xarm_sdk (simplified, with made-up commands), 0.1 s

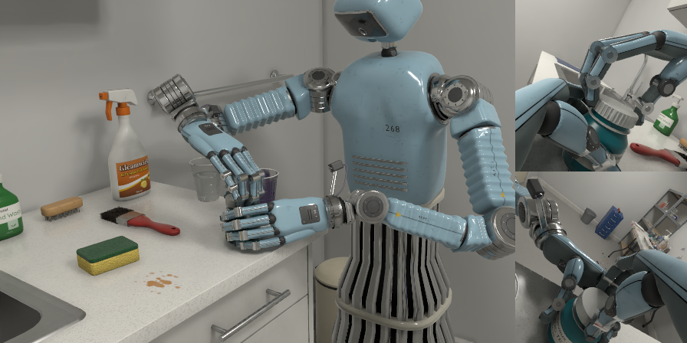R 570 -76 91, 0 1 -100, 17 99 1, 52, tips 16 67 128, 24 136 127, 6 135 127, -11 130 123, -28 148 106. L 564 -65 39, 0 -94 -34, -98 7 -19, 68, tips 16 -48 129, 25 -133 128, 6 -133 128, -11 -130 122, -27 -130 106. Camera 1334 595 420, -75 -60 -27, -62 79 -4
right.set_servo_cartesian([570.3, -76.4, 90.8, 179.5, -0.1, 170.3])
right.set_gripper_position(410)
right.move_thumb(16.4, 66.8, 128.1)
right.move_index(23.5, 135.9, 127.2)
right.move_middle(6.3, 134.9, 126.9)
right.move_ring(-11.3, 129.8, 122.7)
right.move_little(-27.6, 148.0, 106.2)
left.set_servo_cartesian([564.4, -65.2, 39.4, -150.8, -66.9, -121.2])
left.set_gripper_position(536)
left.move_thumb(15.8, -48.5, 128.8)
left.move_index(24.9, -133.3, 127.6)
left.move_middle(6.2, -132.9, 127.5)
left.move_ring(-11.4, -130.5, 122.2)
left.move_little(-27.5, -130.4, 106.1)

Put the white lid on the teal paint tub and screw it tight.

right.set_servo_cartesian([569.3, -76.0, 87.0, 180.0, -0.1, 161.1])
right.set_gripper_position(294)
right.move_thumb(17.8, 81.6, 125.2)
right.move_index(21.9, 124.4, 128.3)
right.move_middle(6.4, 123.0, 126.2)
right.move_ring(-11.3, 130.4, 123.0)
right.move_little(-28.0, 148.7, 106.2)
left.set_servo_cartesian([564.6, -65.6, 39.1, -150.9, -67.0, -121.1])
left.set_gripper_position(418)
left.move_thumb(16.1, -62.1, 128.5)
left.move_index(23.8, -118.4, 127.7)
left.move_middle(6.3, -125.2, 127.3)
left.move_ring(-11.2, -127.3, 122.3)
left.move_little(-27.5, -130.2, 106.2)
